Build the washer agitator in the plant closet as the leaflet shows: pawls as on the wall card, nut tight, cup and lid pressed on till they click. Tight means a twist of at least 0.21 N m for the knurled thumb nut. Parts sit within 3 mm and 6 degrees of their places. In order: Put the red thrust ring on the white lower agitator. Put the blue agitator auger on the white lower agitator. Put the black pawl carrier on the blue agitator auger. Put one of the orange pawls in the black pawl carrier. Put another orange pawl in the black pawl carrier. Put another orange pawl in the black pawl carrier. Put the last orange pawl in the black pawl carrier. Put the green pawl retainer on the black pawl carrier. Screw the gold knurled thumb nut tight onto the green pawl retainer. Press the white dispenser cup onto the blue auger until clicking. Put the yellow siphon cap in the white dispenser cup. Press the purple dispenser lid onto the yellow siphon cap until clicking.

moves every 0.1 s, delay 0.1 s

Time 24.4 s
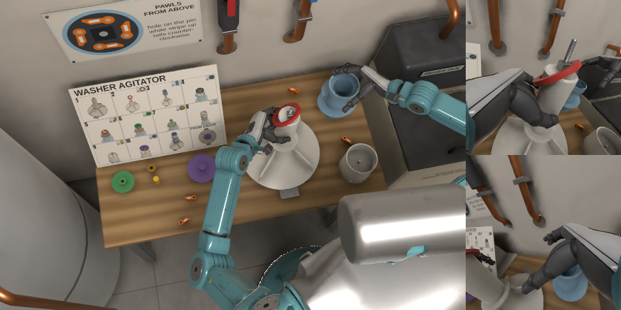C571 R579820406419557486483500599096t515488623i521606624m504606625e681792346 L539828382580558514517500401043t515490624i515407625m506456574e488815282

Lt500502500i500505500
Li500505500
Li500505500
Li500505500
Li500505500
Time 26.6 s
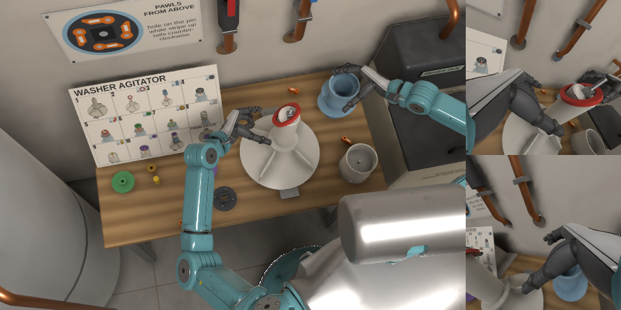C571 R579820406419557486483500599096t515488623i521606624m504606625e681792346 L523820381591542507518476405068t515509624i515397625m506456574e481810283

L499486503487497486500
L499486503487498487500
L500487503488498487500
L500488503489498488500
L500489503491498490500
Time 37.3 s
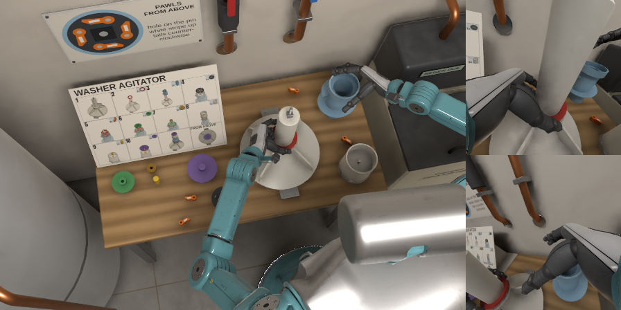C571 R579820406419557486483500599096t515488623i521606624m504606625e681793346 L539848383575563520528497404055t515502624i516408625m506455563e488817280

L500500500t500502500i500499500
L500500500500500500500t500503500i500498500
L499499499t500503500i500498500
L493498497t500504500i500493500m500501504
L485496495t500502500i499495500m500501506
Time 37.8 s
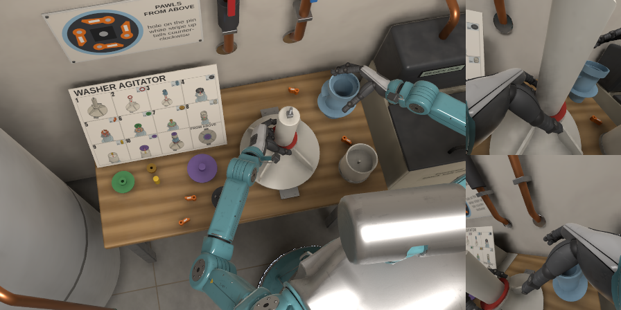C571 R579820406419557486483500599096t515488623i521606624m504606625e681793346 L539848382575564520529497404060t515505624i516405625m506455563e488817280

L476493493500501500500m500500506
L472490492m500500506
L473487492m500500506
L477485492
L481487494
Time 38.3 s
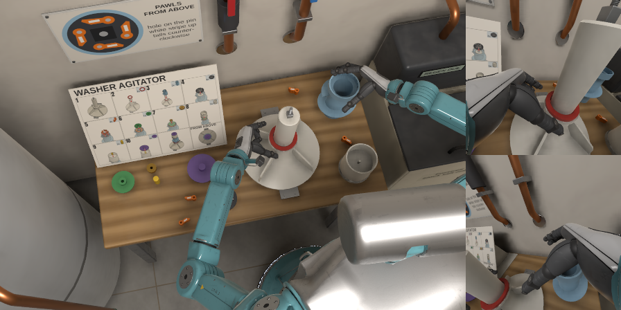C571 R579820406419557486483500599096t515488623i521606624m504606625e681792346 L528844379575564520528497404064t515507624i515400625m506456572e480813276

L486490496
L493494498
hold
hold
hold
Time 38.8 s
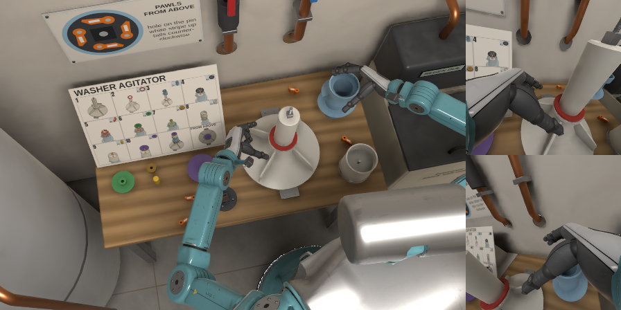C571 R579820406419557486483500599096t515488623i521606624m504606625e681792346 L522840377575564519528496404064t515507624i515400625m506456574e476811273

R509500505500506500500 L488500495500498500500
R519501510500513501500 L474500490501495499500
R529507510500520501500 L460501484501492499500
R535513509500524501500 L452501479501491499500e481491468
R535518508500524501500 L446500474501489499500
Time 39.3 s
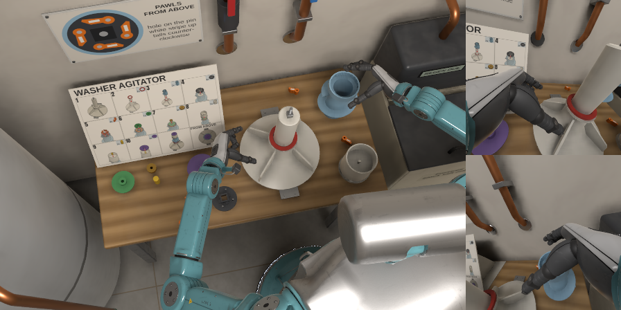C571 R588821410417556503504500600096t515488623i521606624m504606625e682798338 L509840373573563526536497407064t515507624i515400625m506456574e472810267

R529519506500521501500 L444500470502487499500
R520517504500516501500 L445499467502485498500
R513513503500511500500 L447498466502484498500
R507507502500506500500 L448497467502484499500
L450495468502484499500
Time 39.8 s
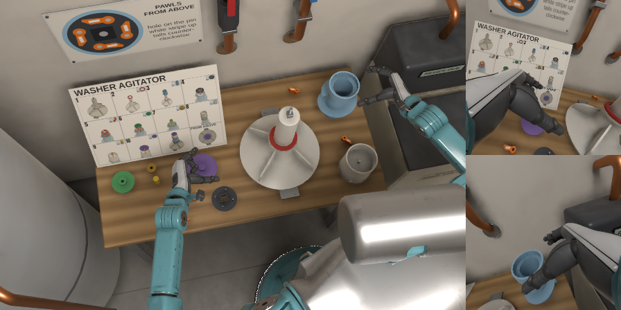C571 R601829413421555527533500594096t515488623i521606624m504606625e674813319 L480839357565560546559499419064t515507624i515400625m506456574e464804245

L456494472502485499500
L464494478502488499500
L473495486502491500500
L481496491501494500500
L490498495500497500500
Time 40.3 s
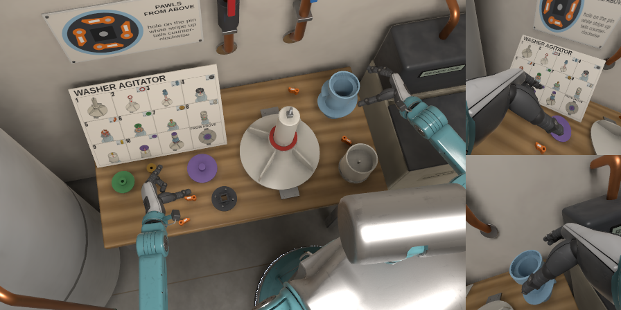C571 R601829414421555528534501594096t515488623i521606624m504606625e673814318 L459836347554557562575501434064t515507624i515400625m506456574e462798231

hold
hold
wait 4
R500500501
hold
hold
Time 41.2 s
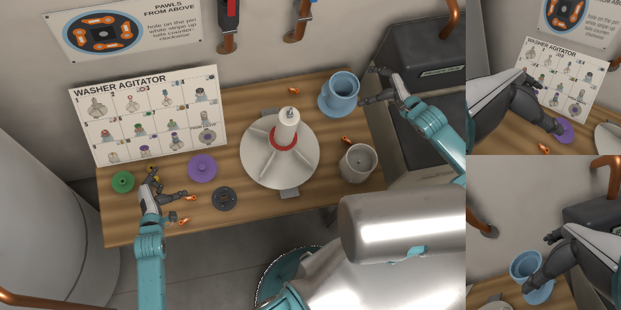C571 R601829414421555528534501594096t515488623i521606624m504606625e673814319 L458836346553557563576500435064t515507624i515400625m506456574e462797229

hold
R495505502501500499500
R489509505
R485512506
R484513507501500500500
R486513506
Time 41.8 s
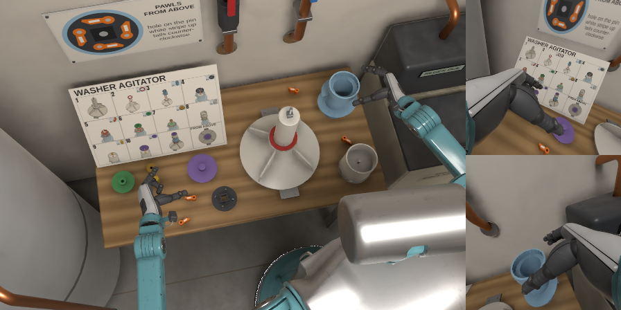C571 R597833415422555528534499594096t515488623i521606624m504606625e669817320 L458836346553557563576500435064t515507624i515400625m506456574e462797229

R487512505
R487511504
R488510504
R491509503
R493506503
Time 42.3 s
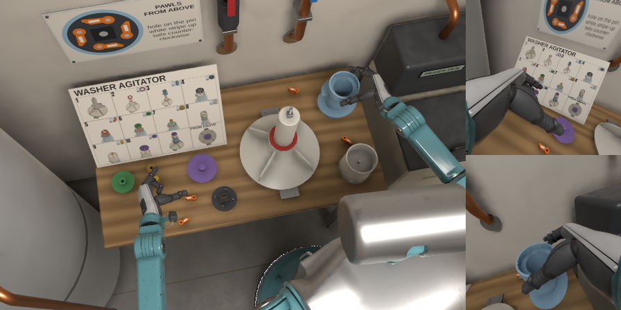C571 R590839418422555529534499594096t515488623i521606624m504606625e661821322 L458836346553557563576500435064t515507624i515400625m506456574e462797229

hold
hold
R500500500
Rt500505501i500495501m500495500
hold
Rt500504501i500495501m500495500
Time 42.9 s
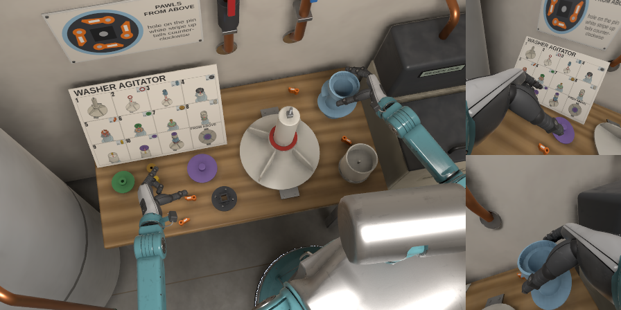C571 R588841419422555529534499594096t515489623i521604625m504605625e659822322 L458836346553557563576500435064t515507624i515400625m506456574e462797229

Rm500495500
Ri500499500m500495500
Rm500495500
Rm500495500
Rt500507502i500496501m500499500
Rt500517503i500490502m500496500
Rt501527503i499485502m500493500
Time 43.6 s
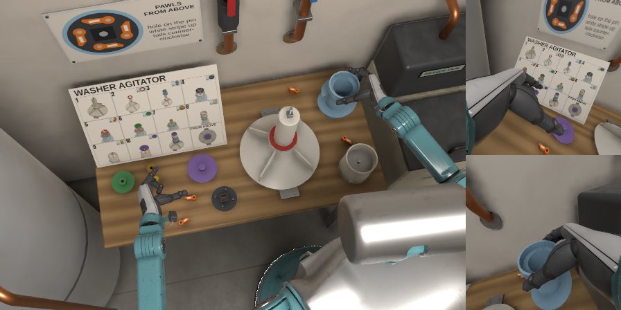C571 R588841419422555529534499594092t515492624i521599625m504598625e659822322 L458836346553557563576500435064t515507624i515400625m506456574e462797229

Rt500527502i499484502m500491500
Rt500523502i499483502m500490500
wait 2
R500492500
R499483500500499500500
R494473498500493500500
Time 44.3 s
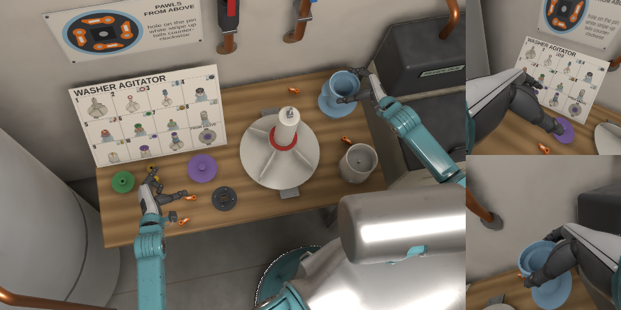C571 R588839419422555529534499594087t514496625i521599625m504598625e659822323 L458836346553557562576500435064t515507624i515400625m506456574e462797229

R490466495500488500500e525478528
R487457492500484500500
R485448489500482500500
R484442486500483500500
R485440484500485500500
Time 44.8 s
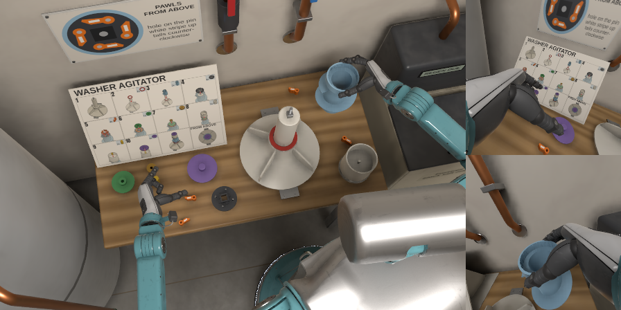C571 R581817415417556509510499599087t514496625i521599625m504598625e671810336 L458836346553557563576500435064t515507624i515400625m506456574e462798229

R485440483500486500500
R485440482500487500500
R484441481500488500500
R483441480500489501500
R481442480500490501500
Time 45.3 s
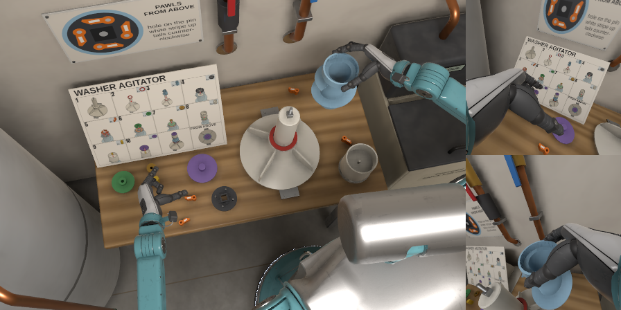C571 R573786404418556489487499599087t514496625i521599625m504598625e675794353 L458836346553557563576500435064t515507624i515400625m506456574e462798229

R479444479500490500500
R476446477500490500500
R471449476500490501500
R466456475500490501500
R463464475500491500500
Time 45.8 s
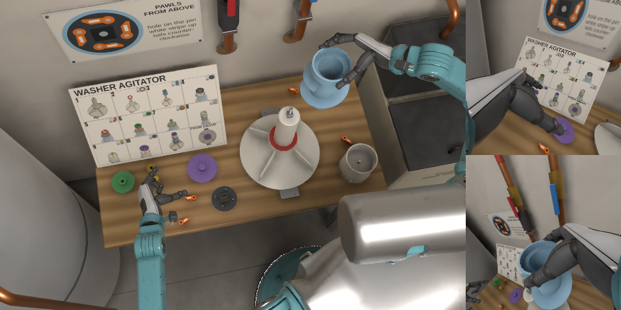C571 R560759392421556475469499595087t514496625i521599625m504598625e662783371 L458836346553557562576500435064t515507624i515400625m506456574e462798229

R463476478500492500500
R465486481501494501500
R473495487500496501500
R483499492500497501500t503522502m501490500
R492500496
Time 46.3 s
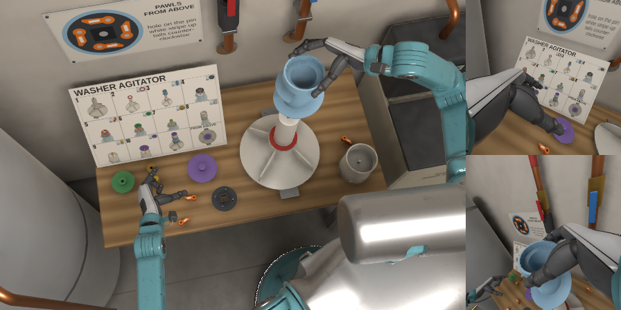C571 R543750382425556465458500591087t514496625i521599625m504598625e640778381 L458836346553557562576500435064t515507624i515400625m506456574e462798229

hold
R500499500
hold
hold
R501507502
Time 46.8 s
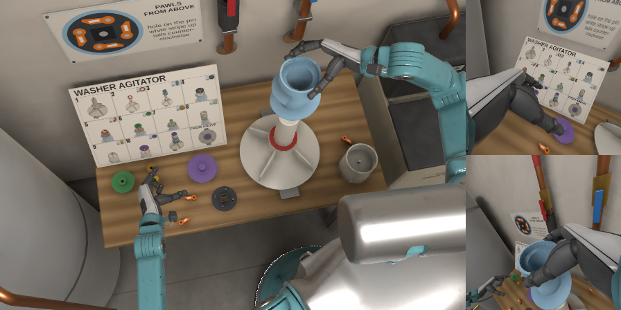C571 R541750382425556465457499590087t515496625i521599625m504598625e638778381 L458836346553557563576500435064t515507624i515400625m506456574e462798229

R501515504
R502521504t500522502
R501522503
R501521502
R500519500
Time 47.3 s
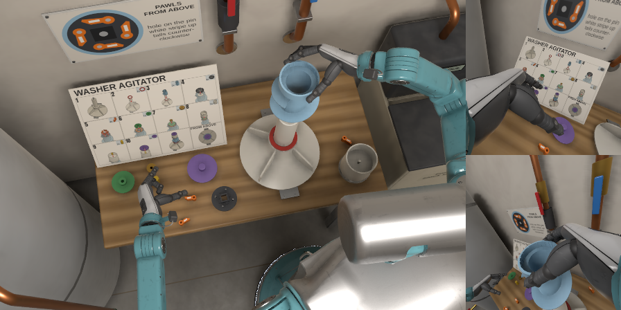C571 R542759383425556465457499590087t514496625i521599625m504598625e641783379 L458836346553557562576500435064t515507624i515400625m506456574e462797229

R500515500
R500513500
R500512500
R500512500
R500514500
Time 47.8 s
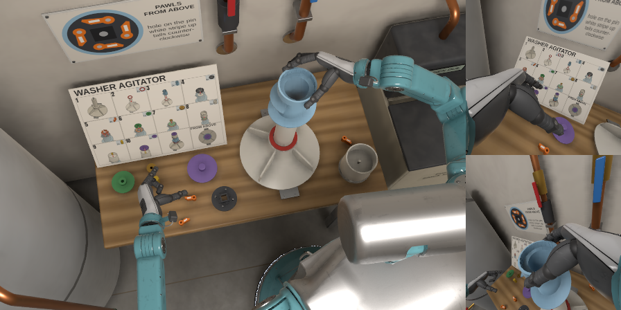C571 R542767383425556465457499590087t515496625i521599625m504598625e645788376 L458836346553557563576500435064t515507624i515400625m506456574e462797229

R501518500
R501525500
R500531500
R500536500
R500537500
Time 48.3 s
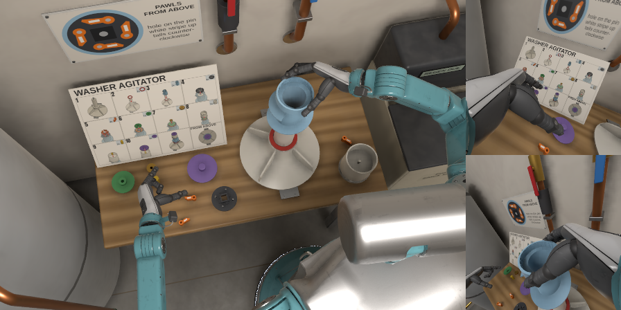C571 R542778383425556465457499590087t515496625i521599625m504598625e649794371 L458836346553557563576500435064t515507624i515400625m506456574e462797229

R500536500
R500535500
R501531500
R501527500
R500522501
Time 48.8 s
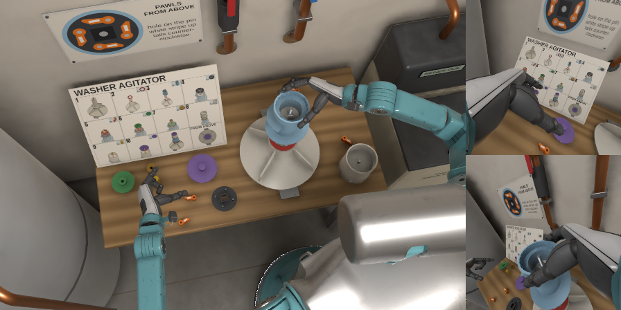C571 R542798383425556465457499590087t515496625i521598626m504597625e654802363 L458836346553557563576500435064t515507624i515400625m506456574e462797229

R500517501
R501512501
R501509501
hold
R500501501
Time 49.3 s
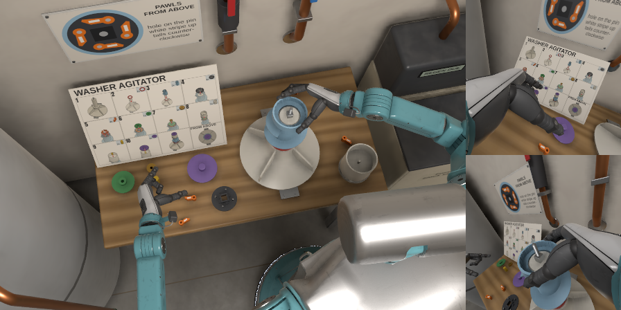C571 R541805383425556465457499590087t515496625i521598626m504597625e655805360 L458836346553557563576500435064t515507624i515400625m506456574e462797229

hold
hold
R500499501500499499500t500516502i500488502m500493501
Rt500505501i500496501m500498500
R500499501500500500500t500499500i500501500m500501500
Rt500499500i500501500
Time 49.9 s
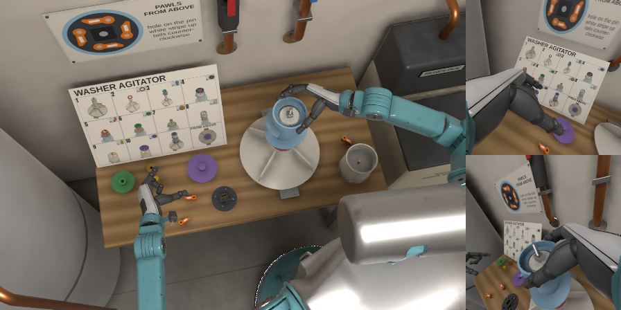C571 R541806383425556465457499590090t515494625i521599626m504598625e655804360 L458836346553557563576500435064t515507624i515400625m506456574e462798229

Rt500499500i500502500m500502500
R501498501i500502500m500503500
R503493502t501497499i500505499m500507500
R507487503t501497499
R512481505t501495499m500505500e511484507
R516478508t500497500
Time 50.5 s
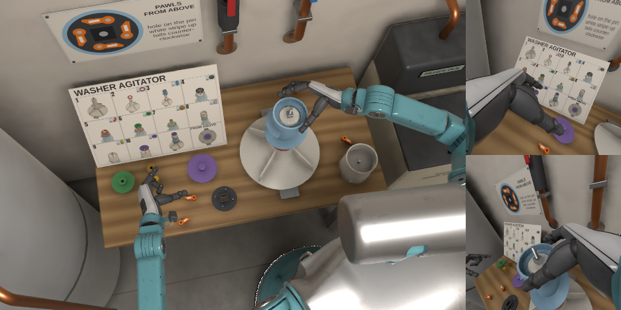C571 R543803384425556465457499590096t515490624i521605625m504604626e656803361 L458836346553557563576500435064t515507624i515400625m506456574e462798229

R519480509t500499500
R520485509
R517489509
R513492507
R507496504
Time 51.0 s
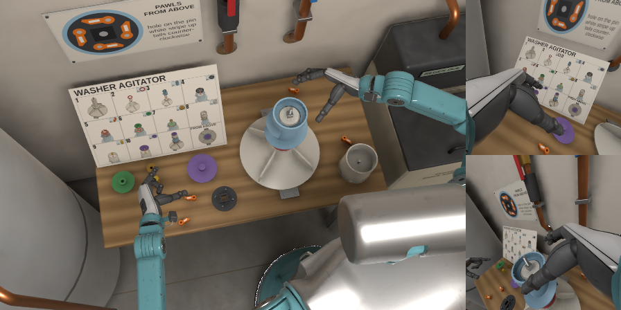C571 R552794388425556465457499590096t515488623i521606624m504606626e665793362 L458836346553557563576500435064t515507624i515400625m506456574e462797229

hold
R500500500500501500500
hold
hold
hold
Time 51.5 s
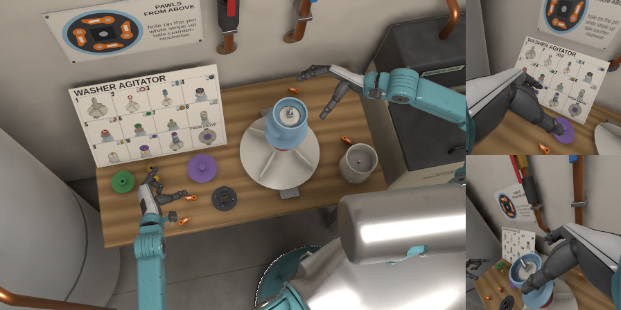C571 R554793389425556465458499591096t515488623i521606624m504606626e666792362 L458836346553557563576500435064t515507624i515400625m506456574e462797229

R506496509500502500500 L504496499498506502500t500495500i500503500
R513490518500504500500 L509492496496513504500t500489500i500509500
R520485528500508500500 L511491493494521507500t500489500i500509500
R524481534500511500500 L514495491492526509500t500490500
R526478540500514499500 L516500492493531511500t500490500i500506499
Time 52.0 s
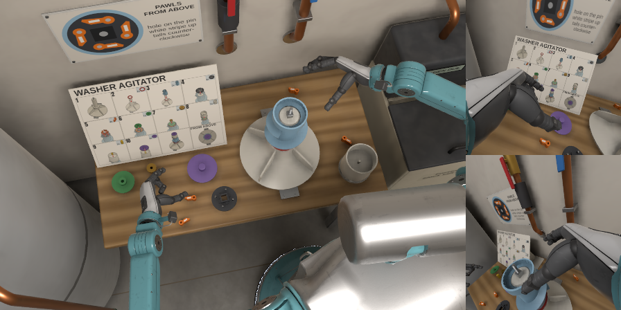C571 R559789396423556470463499593096t515488623i521606624m504606626e669788362 L461834344559563550564501423050t515498625i515409626m506456574e456789231

R527475543500517499500 L519507494494533512500t500489500i500509500
R528475545500522500500 L519512496496534514500t500490500i500510500
R530477545500526500500 L519517498497534515500t500491500i500511500
R532480541500528500500 L520520501498533515500t500491500i500511500
R533484537500528499500 L522522503500533515500t500501500i500502500
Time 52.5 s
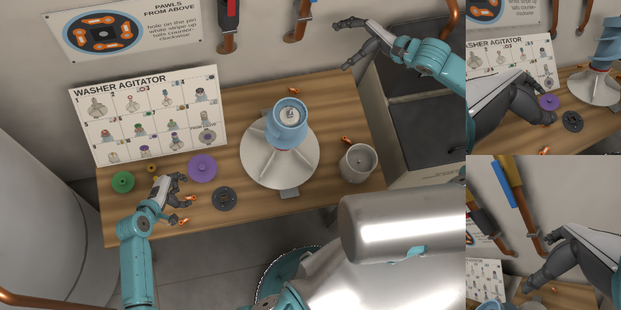C571 R574777419417556498497500600096t515488623i521606624m504607626e673781363 L470839339558581507510501401030t515484625i515421626m506456574e456792242

R532488530500525499500 L523522505502533515500t501495499i501506499m500500498
R529492523500520499500 L523523506504533514500t500498500i500504500m500500501
R522495516500515500500 L523524507505533514500t500498499i500505499m500501500
R516497511500511500500 L523524508507533513500t500495499i500507499m500500499
R509498506 L523523509509533512500t500499500i500501500m500500501
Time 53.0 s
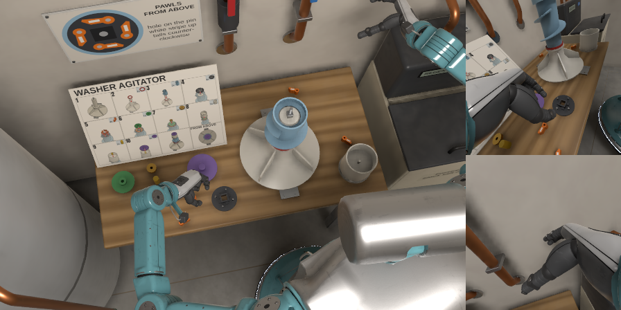C571 R590771435423557530537500593096t515488623i521606624m504607626e673779364 L481851340531594484452501412020t515478624i515429626m506456574e460799259

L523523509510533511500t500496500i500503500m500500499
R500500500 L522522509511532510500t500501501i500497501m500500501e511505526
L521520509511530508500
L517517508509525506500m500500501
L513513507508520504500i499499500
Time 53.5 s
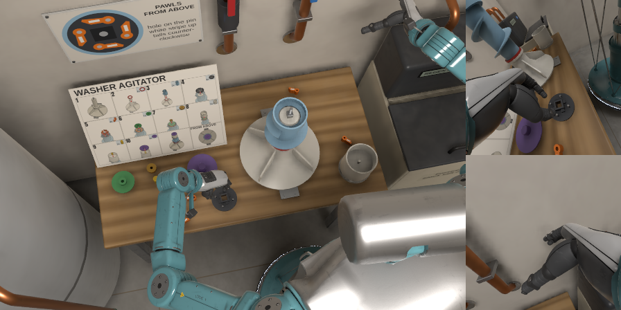C571 R592770436425557534541500591096t515488623i521606624m504607626e673779364 L492864345505600491411501454018t515476625i516431626m506457574e466802272

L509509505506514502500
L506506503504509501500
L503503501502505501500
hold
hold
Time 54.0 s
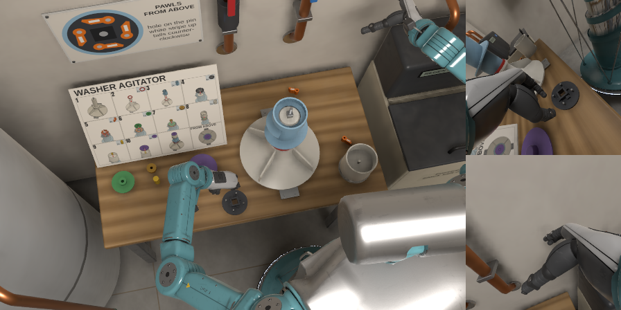C571 R592770436425557533541500591096t515488623i521606624m504607626e673779364 L497868348500600500403500477019t515477625i515430626m506457574e470804277

hold
hold
L510500497
L522500494
L529500490
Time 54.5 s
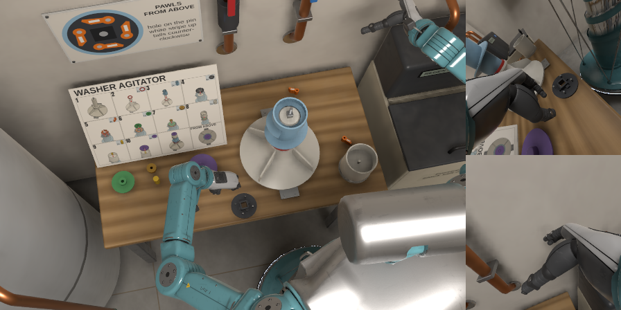C571 R592770436425557533541500591096t515488623i521606624m504607626e673779364 L498868347500600501403500477019t515477625i515430626m506457574e470804277

L530499489
L525500491
L518500494
L510500497499500499500
hold
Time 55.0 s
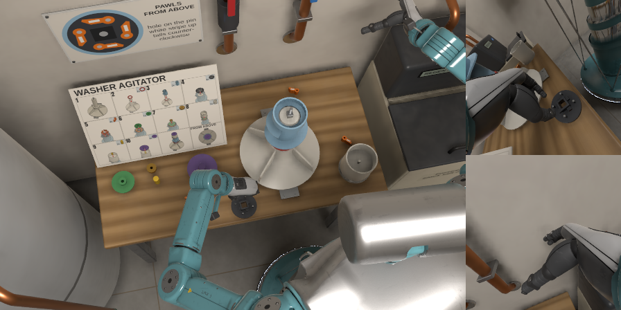C571 R592770436425557533541500591096t515488623i521606624m504607626e673779364 L511868343500600501403500477019t515477625i515430626m506457574e471807273

L500500500
hold
hold
L498504496
L497509492500501500500
L496512491
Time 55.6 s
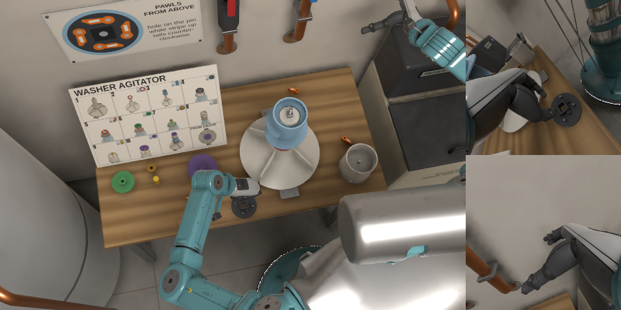C571 R592770436425557533541500591096t515488623i521606624m504607626e673779364 L512869342500600500403500477019t515477625i515430626m506457574e471808272

L497514492500501501500
L498514495
L499513498
L500511500
L500508500
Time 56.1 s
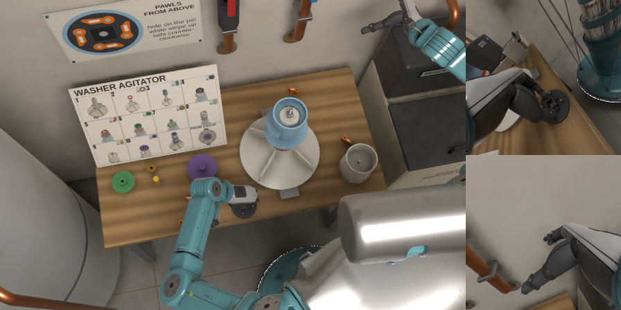C571 R592770436425557533541500591096t515488623i521606624m504607626e673779364 L510875339500600500402500479019t515477625i515430626m506457574e472809270

L500504499
hold
hold
Lt500496500i500504500
Lt500493500i500506500
Li500507500
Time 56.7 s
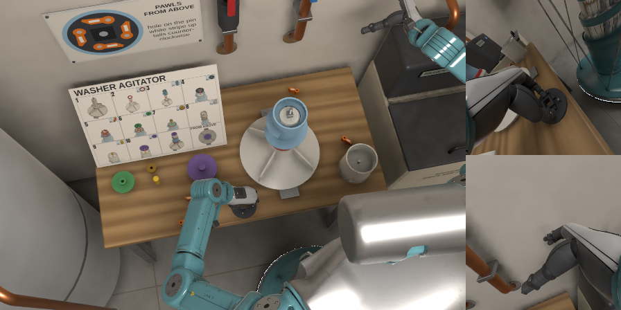C571 R592770436425557533541500591096t515488623i521606624m504607626e673779364 L511877338500600500402500479018t515477625i515430626m506457574e473810270

Lt500494500i501507500
Lt500494499i500502499
Lt500496498i501506498
Lt500493498i501510497m500500497
hold
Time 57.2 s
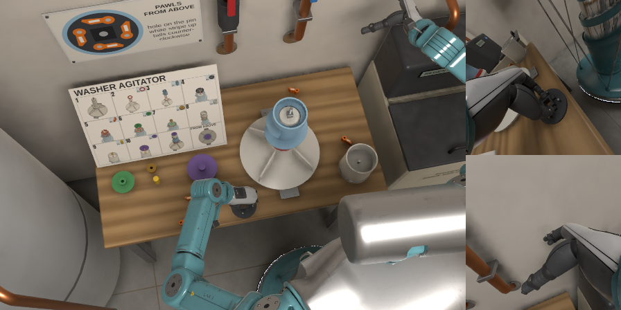C571 R592770436425557533541500591096t515488623i521606624m504607626e673779364 L511877338500600500402500479012t515472625i515433626m506457574e473810270

Lm500500497
L500502500m500500497
hold
Lm500500497
hold
Lt501492498m500500497
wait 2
L500494500i501509498m500499498
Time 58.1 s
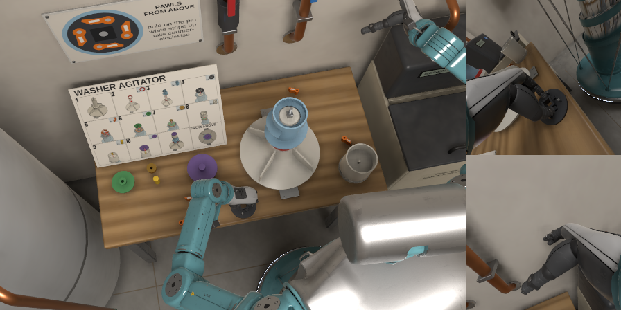C571 R592770436425557533541500591096t515488623i521606624m504607626e673779364 L511877338500600500402500479012t515472624i515434626m507456567e473810270

L500485501
L500473503501497500500
L501464505500494500500e486488496
Re501497500 L501451508500490500500
L502442511500486499500
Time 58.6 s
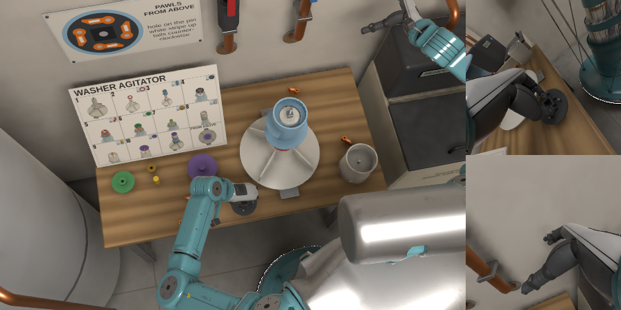C571 R592770436425557533541500591096t515488623i521606624m504607626e673779364 L511867339499600500403499475012t516472624i515434626m507455565e469807269

L503439513500484499500
R500501500500501500500 L504440513500484500500
L505439515500483500500
L507438517499482500500
L508438518500480499500t499493498
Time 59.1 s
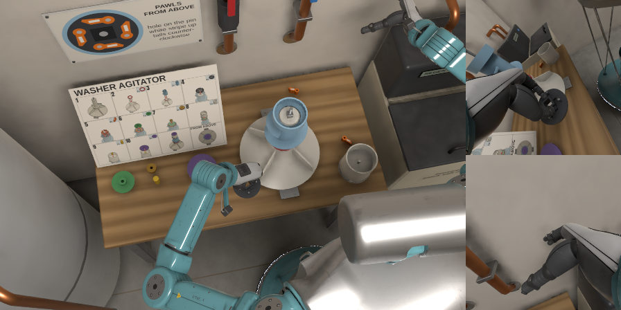C571 R592770436425557534542500591096t515488623i521606624m504607626e673778364 L513836346499600501414500449012t516472624i515434626m507455565e463798272

L510440520500479499500
L512443522500477500500
L515444525500474500500
L521448529500471500500
L525453534500468500500
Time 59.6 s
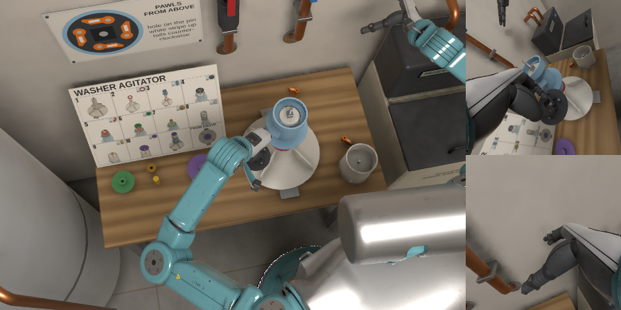C571 R592770436425557534542500591096t515488623i521606624m504607626e673778364 L519804357499600500441500419012t515472624i515434626m507455565e464787287

L530464537500466500500
L532475537500466500500e532464545
L531488533501469500500e529461536
L527496528501474500500e528470527
L521501520501481500500e526484519
